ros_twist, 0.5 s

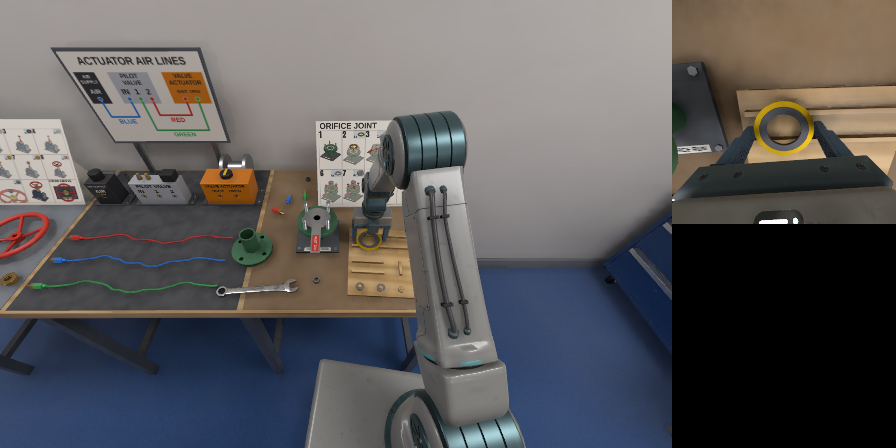R 577 136 31, 0 0 -100, 14 -99 0, 85. Base. Camera 1 161 740, 65 10 -75, 14 -99 0

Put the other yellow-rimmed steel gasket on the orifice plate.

twist: {linear: {x: 0.000, y: 0.017, z: 0.115}, angular: {x: 0.00, y: 0.00, z: 0.00}}
gripper: {position: 0.075}
cmd_vel: {linear: {x: 0.000, y: 0.000}, angular: {z: 0.000}}
